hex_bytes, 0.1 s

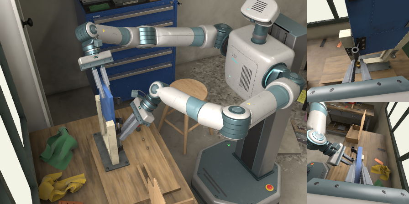R -201 927 1103, 28 76 -59, -90 0 -43, 16. L -148 1112 1054, -63 73 -24, -36 0 93, 18. Base. Camera 1274, -1 66 75, 100 1 0

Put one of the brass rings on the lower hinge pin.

800800800800800800FFE800800800800800800FF3800800800
